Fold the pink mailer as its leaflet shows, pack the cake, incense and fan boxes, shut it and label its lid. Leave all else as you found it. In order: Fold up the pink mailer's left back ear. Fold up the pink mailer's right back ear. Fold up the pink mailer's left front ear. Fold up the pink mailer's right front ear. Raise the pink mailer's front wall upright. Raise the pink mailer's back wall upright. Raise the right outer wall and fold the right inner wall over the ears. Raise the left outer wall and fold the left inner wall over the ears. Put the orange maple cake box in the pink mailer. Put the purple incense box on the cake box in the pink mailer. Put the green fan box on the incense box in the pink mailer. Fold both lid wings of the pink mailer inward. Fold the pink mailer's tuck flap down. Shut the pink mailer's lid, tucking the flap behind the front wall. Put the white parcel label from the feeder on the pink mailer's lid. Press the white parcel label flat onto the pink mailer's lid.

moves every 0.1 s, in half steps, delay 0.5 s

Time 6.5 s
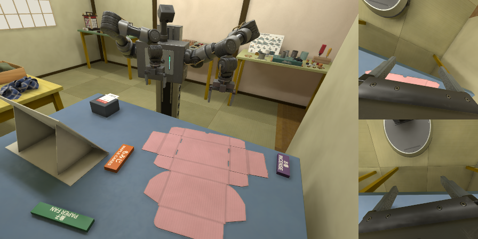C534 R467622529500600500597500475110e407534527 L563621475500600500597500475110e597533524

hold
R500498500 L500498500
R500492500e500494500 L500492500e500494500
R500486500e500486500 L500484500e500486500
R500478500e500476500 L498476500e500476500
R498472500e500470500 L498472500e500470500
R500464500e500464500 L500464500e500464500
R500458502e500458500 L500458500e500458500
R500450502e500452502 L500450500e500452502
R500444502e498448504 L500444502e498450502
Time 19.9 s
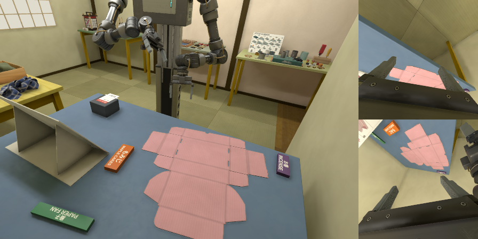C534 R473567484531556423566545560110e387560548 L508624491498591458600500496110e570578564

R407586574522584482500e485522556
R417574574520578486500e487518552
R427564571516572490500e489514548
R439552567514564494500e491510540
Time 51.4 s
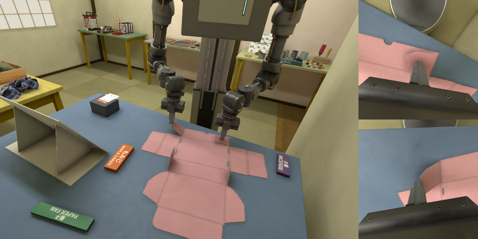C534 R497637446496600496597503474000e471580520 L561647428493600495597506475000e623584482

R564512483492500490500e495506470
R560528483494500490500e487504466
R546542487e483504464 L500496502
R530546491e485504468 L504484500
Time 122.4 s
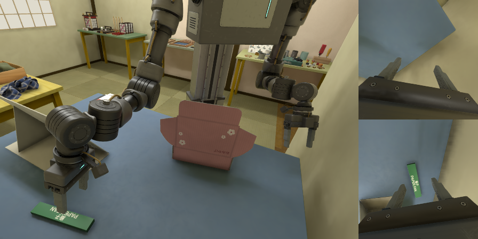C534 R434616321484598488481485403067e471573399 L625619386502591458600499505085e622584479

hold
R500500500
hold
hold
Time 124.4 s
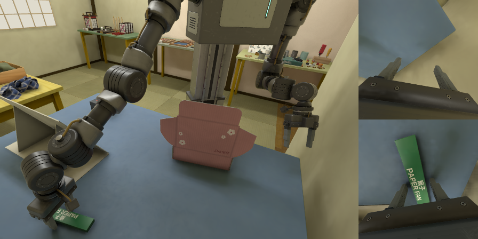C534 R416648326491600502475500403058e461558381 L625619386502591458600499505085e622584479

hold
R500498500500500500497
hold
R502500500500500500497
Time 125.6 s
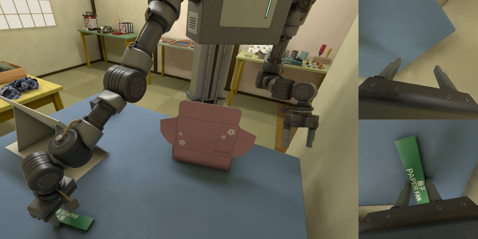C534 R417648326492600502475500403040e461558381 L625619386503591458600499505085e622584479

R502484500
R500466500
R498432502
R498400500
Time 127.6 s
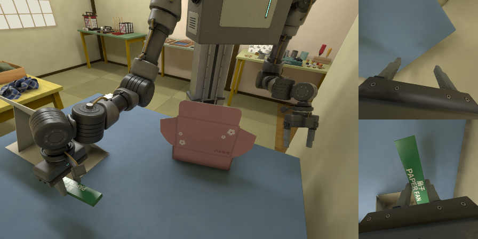C534 R429621334491600502459498409035e466572399 L625619386503591458600499505085e622584479

R534500601498534498500
R522502608500536498500
R512502606500536498500
R508500608498534498500
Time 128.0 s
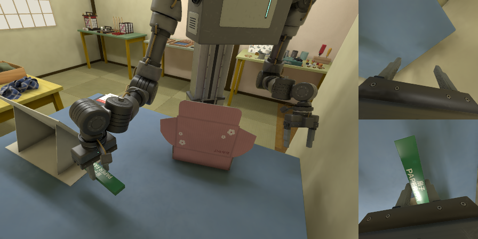C534 R444621348492600502438497421035e468578416 L625619386503591458600499505085e622584479

R506500606498534498500
R506500606498534498500
R506500606498534500500
R506500606498534500500
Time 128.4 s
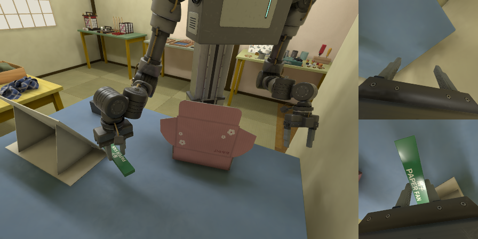C534 R451621368494600502422497438035e466580436 L625619386502591458600499505085e622584479

R508500606500530500500
R524500602502508500500
R542502595502482500500
R556502591502468500500
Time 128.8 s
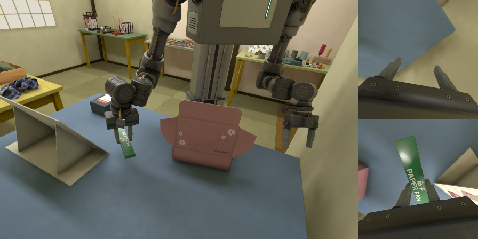C534 R452621389496600502409497458035e468579456 L625619386502591458600499505085e622584479

R566502585504464500500
R577500565504464502500e520446584
R589502540504464502500e487446568
R598504512502464500500e451456541
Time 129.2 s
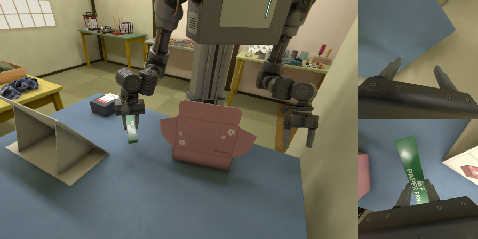C534 R455621409496600502405496470035e474574476 L625619386503591458600499505085e622584479

R604504490502464498500e426478503
R606502476502464498500e423506463
R605504468502466500500
R603504464502464500500
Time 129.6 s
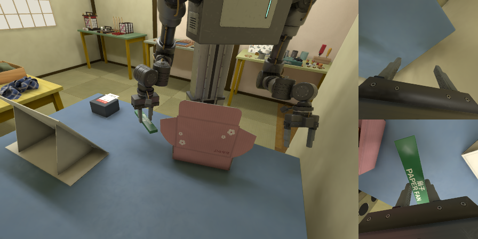C534 R469621424494600503415496448035e483565493 L625619386502591458600499505085e622584479

R603504462504464500500
R601502462504464500500
R601504462502466500500
R601504462502466500500
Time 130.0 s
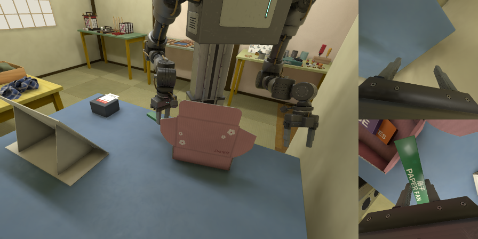C534 R489621423493600503430497429035e470559496 L625619386503591458600499505085e622584479

R601504462504466500500
R599504460504464500500
R593502464502466500500
R562502477502478500500
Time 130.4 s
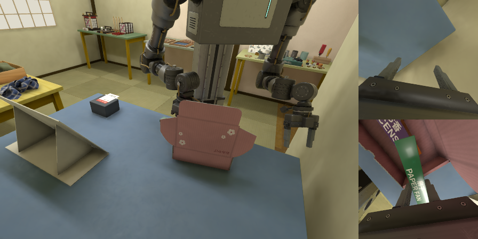C534 R509622416492600503449498414035e468570480 L625619386502591458600499505085e622584479

R526500491
R502500500
hold
hold
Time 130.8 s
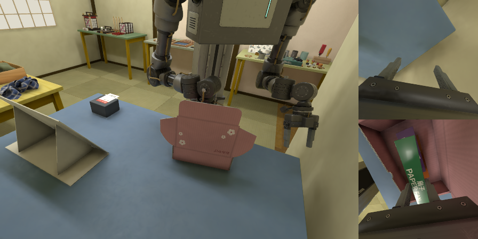C534 R529623409491600503471500404035e479579464 L625619386503591458600499505085e622584479

R500524492
R500548488
R498564490
R498562496
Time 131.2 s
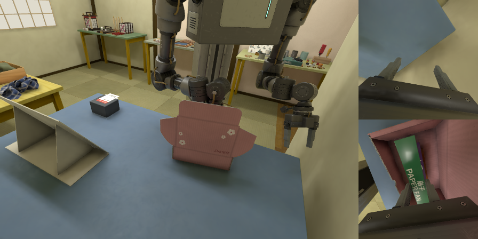C534 R534623407491600503478501402035e485582458 L625619386503591458600499505085e622584479

R498548498e474500479
R500526500
R500512500
R502510502e488500490
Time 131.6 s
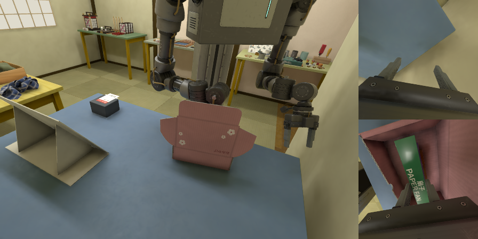C534 R534629405491600503478501403035e484582457 L625619386502591458600499505085e622584479

R500508500
R500506500
R498506500
R498506500e488500488
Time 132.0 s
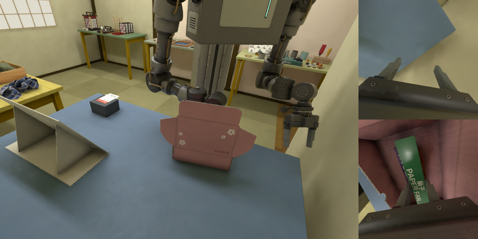C534 R534637405491600503478501403035e480582453 L625619386503591458600499505085e622584479

Re488500488
R498506500
hold
hold
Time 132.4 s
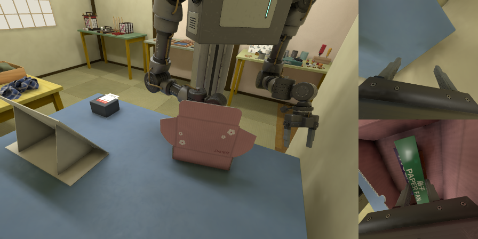C534 R534639405491600503478501403035e479582452 L625619386503591458600499505085e622584479

R500500500500500500500
hold
hold
hold
R500500500
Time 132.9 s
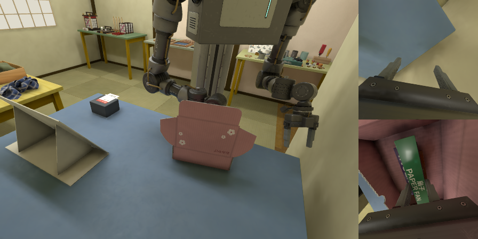C534 R534639405491600503478501403035e477582450 L625619386502591458600499505085e622584479

hold
hold
hold
R500500500500500500515
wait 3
R500492500
R498462504
R498430512
R505418530
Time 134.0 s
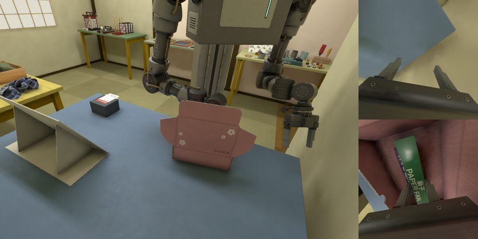C534 R534639405491600503478500403039e477582450 L625619386502591458600499505085e622584479

R509426544
R507454534
hold
hold
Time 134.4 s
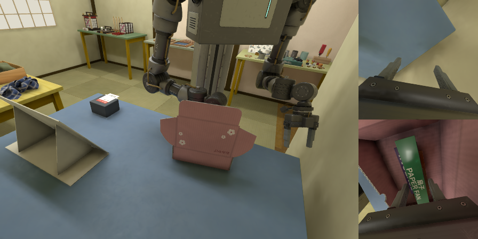C534 R534636405491600503478501403050e477582451 L625619386502591458600499505085e622584479

hold
hold
R500500502 B496500497
B487500487
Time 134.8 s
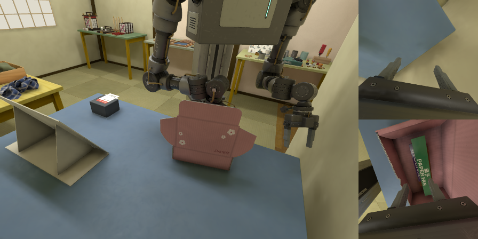C534 R535622411491600502478500403050e477581453 L625619386502591458600499505085e622584479

B474501473
B462502459
R496498508498500500500 B451502448
L496496506 B441503441
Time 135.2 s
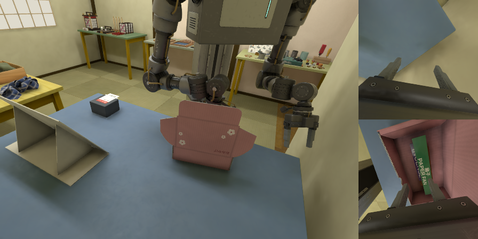C534 R535622411491600503478500403050e477582453 L625619386502591458600499505085e622584479

B435504434
B433505432
L502500500 B433505433
R500500500 B435504436
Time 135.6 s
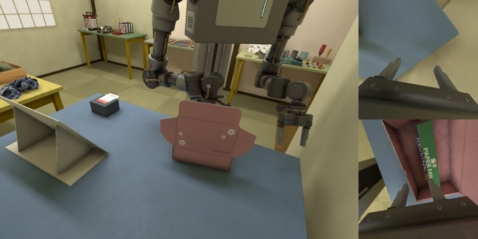C534 R530622421491600504472501404050e474582467 L618619390500591458600500499085e620584484

B441504443
B449503450
R502500496 B460502461
B471502474
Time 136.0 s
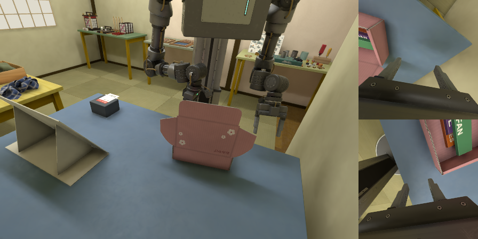C534 R516622452492600504455500411050e470582506 L598618406493591459598499481085e618584497

L502504494 B485501487
L502502494
R500502494
L500502496
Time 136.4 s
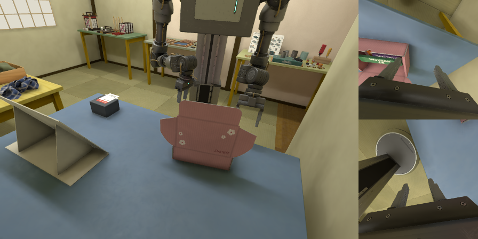C534 R509622484493600505440500420050e472581544 L581618424486591460593499464085e617584510

hold
hold
hold
hold
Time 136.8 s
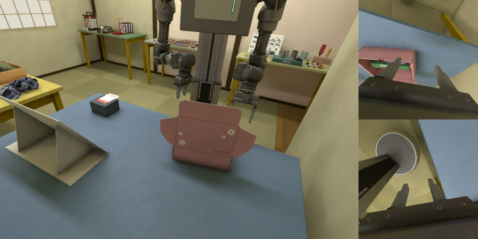C534 R509622493493600506437500423050e475581556 L578618430484591461592499460085e617584515

R500500498
hold
hold
R500500502500492500500 L502498498500502498488 B500500500
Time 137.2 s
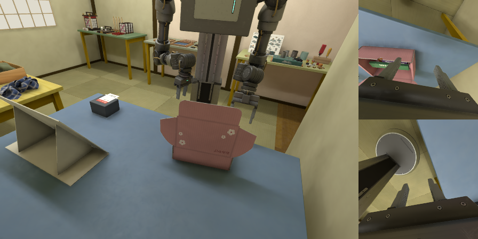C534 R509622492493600506437500423050e475582555 L578619429484591461592499460085e616584515

R500500500504456498500 L516488484500514494500
R500500500506416494500 L533478467498528488477
R500500498508390492500 L541470457498536484500
R498500500508388494500 L543470455498536482489
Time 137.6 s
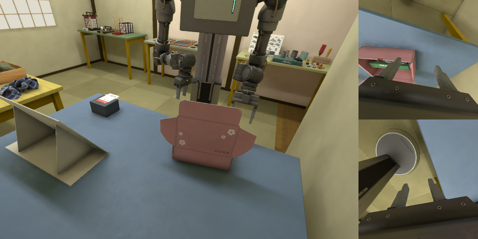C534 R509622492493600506437500423050e475582555 L578619429484591461592499460085e616584515

R490498500504412500500 L539468455498536482500
R480498498500440504497 L533468453498536482488
R472496497498458504500 L521464450498538482500
R472496497498462504495 L509462446498536482491
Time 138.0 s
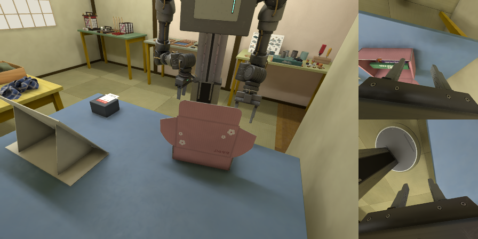C534 R509622492493600506460503409050e476582556 L581617426484591462588496452062e617584512

R472496499498462506500 L495462446500536484500
R472496499498460506500 L485462448500536484500
R472496499498460506500 L475464450498536484500
R472498499498462506500 L469464453498536482500
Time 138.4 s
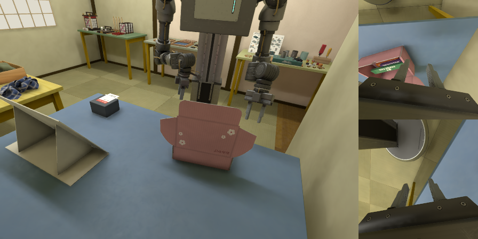C534 R507622492491599504520506402050e475581556 L589610417486592465572485432039e619584503

R474498499496462506500 L465466455498536482500
R474496499496460504496 L465466457498538484500
R474496499498460504500 L463466455498536484500
R474496499498462506495 L465468457500534486500
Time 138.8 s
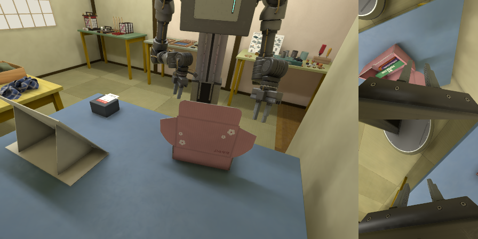C534 R501621492487599500545506411045e470580557 L589603407488594467550478416030e619583489

R474496499498462506500 L471480457506530494500
R474496497498460506500e470488511 L481496458516526502500
R474496497498460506500e470486513 L485506460522524506500
R474498499496460506497e464484511 L487506460524522508500
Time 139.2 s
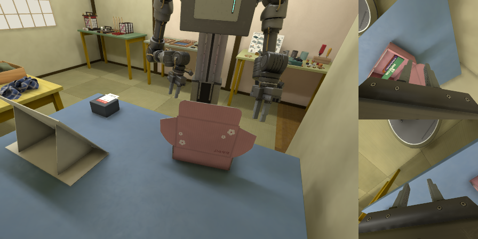C534 R496620492484598494567506426045e463579558 L582596398491595469524471407030e616579476

R476498498496462504500e460482511 L487506460522522508500
R474496499498462504500 L487504462522522508500
R474494497498460506500 L487504460522522508500
R476496498496460506497 L489504464522520508500
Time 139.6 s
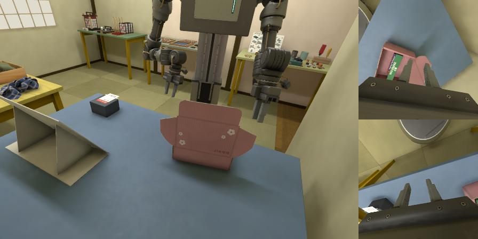C534 R491620491483598488584508447040e457577560 L577592389490596475503475403030e607575466

R476498498496460506500 L492502476514514504500
R476496498498462506500
R476496498498462506500
R478496500498462504497
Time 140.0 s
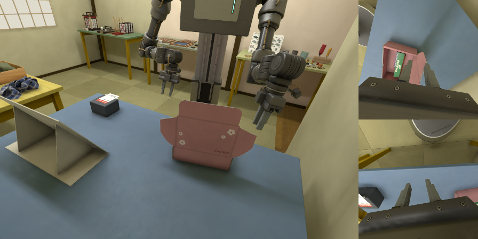C534 R486619491483597481595511471037e450573562 L574594381482598493488491401030e596568455

R476496498496460504500
R476496498496460506500
R476496496496460506500e454464507
R480494492498462506500e444462491
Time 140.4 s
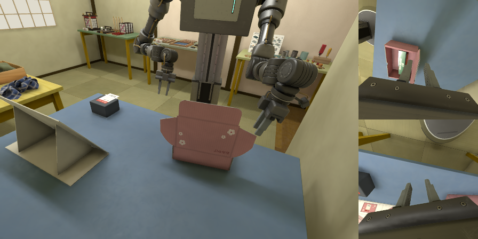C534 R481618490485596475599515498034e441569564 L572594376479598505478501402030e592561447

R491488472498468506500e443478449
R501480448498474510500e471508425
R509478430498476510500e511534426
R516474416498474512500e539548431
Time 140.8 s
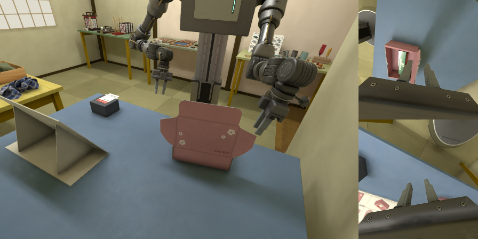C534 R476618490489595470595518524031e434563566 L572594376479598505478500402030e592561447

R520470406498470514500
R520466400498468516500
R520466400498468516500
R520466400498468514500
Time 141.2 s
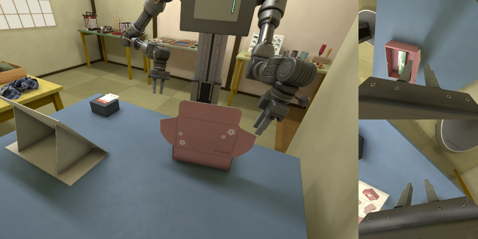C534 R474616485492594466586523545031e425559559 L572594377479598505478500402030e592561447

R520466398498468514500
R522466400498468514500
R522466400498466516500
R520466400498466516500
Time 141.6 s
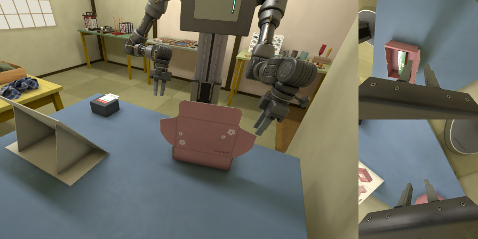C534 R478610468491593464574531560031e433569544 L572594376479598505478500402030e592561447

R520468400498468516500
R522468400498468514500
R522468402498470512500
R522466402498480508500
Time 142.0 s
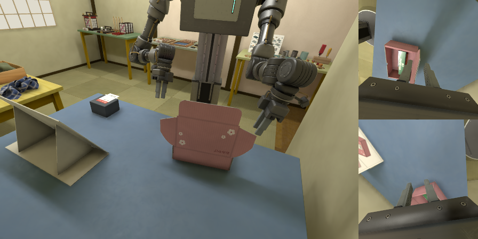C534 R482603448490592461556537574031e444576528 L572594376479598505478500402030e592561447

R518468406500492504500
R509482426510496494500
R499498448522496486500
R495508462528496481500
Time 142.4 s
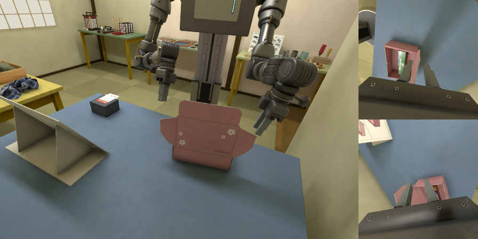C534 R486597428490590458533543584031e455577511 L572594376479598505478500402030e592561447

R495508464530494481500
R495508462530494481500
R493506462530494481500
R493506462530494481500
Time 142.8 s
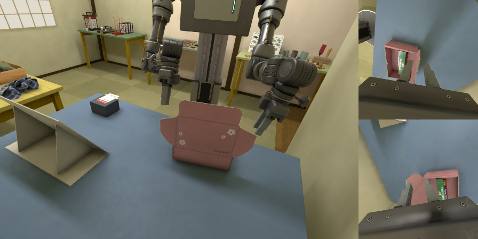C534 R490591409492591459524541588031e468575495 L572594376479598505478500402030e592561447

R495504466526494484500
R498502480516496490500
hold
hold
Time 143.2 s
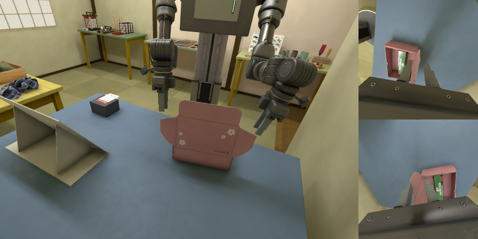C534 R489593402506597478524520595031e483571484 L572594376479598505478500402030e592561447

hold
R500498500
hold
hold
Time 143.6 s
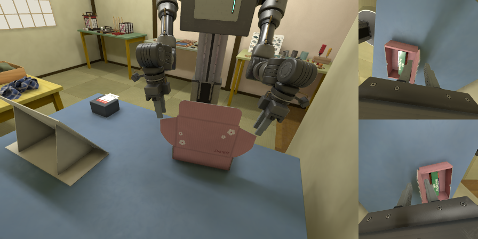C534 R488594395517598496521500598031e487561471 L572594376479598505478500402030e592561447

hold
R500498500
hold
hold
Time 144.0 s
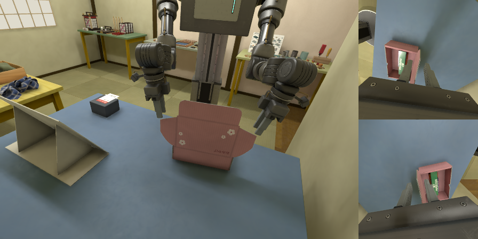C534 R488594395517598496521500598031e487561471 L572594376479598505478500402030e592561447

R502504500500500500492 L500504500500500500492
R506522498 L496520500
R510542498502502500485 L492538500500500500485
R510552498 L490550500
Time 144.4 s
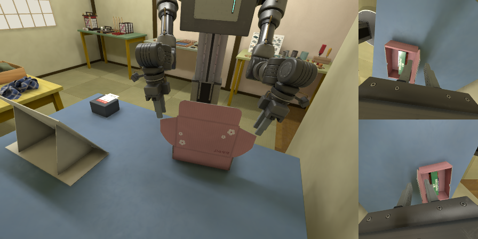C534 R488594395517598496521500598031e487561471 L572594376479598505478500402030e592561447

R508550500 L490548500500502500500
R506532500 L494532502
L498512502500500500500
hold
R500498502500500500484 L500498500500500500484
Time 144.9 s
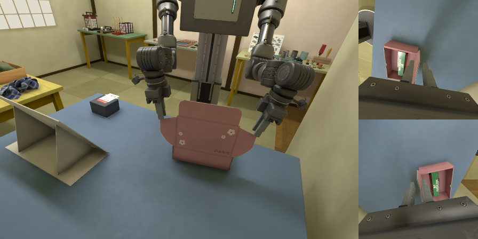C534 R489598395517598496522500598016e488562471 L571598376479598505478500402016e591562448

hold
hold
hold
hold
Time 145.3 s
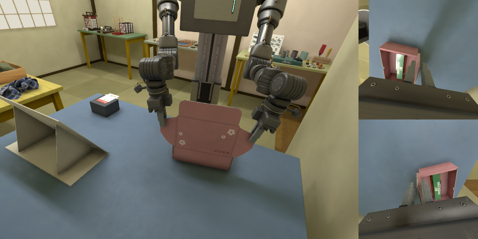C534 R490605394517598497522499597016e490562472 L570604376479598505477500403015e590562449

hold
R500500500500502500500 L500500502500496500500
R502500506500516500500 L500500508500484500500
R504500512500530500500 L502500514500470500500
